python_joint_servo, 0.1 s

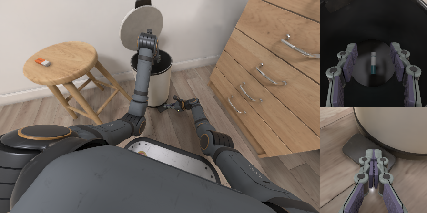R joints 38 -15 27 49 -62 78, 553 119 34, 5 81 -58, 100 -6 1, 0. L joints 32 -5 106 -18 -98 -167, 632 246 352, 63 22 -75, 35 -94 2, 53. Torso joints 14. Camera 116 22 734, 51 17 -84, 32 -95 0
right.servo_j([0.656, -0.254, 0.463, 0.849, -1.081, 1.361])
right.gripper.move(0.000)
left.servo_j([0.562, -0.087, 1.856, -0.309, -1.708, -2.918])
left.gripper.move(0.053)
torso.move(0.014)

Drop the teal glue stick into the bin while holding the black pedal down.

right.servo_j([0.663, -0.255, 0.430, 0.834, -1.056, 1.357])
left.servo_j([0.563, -0.086, 1.852, -0.307, -1.708, -2.917])
left.gripper.move(0.055)
torso.move(0.013)
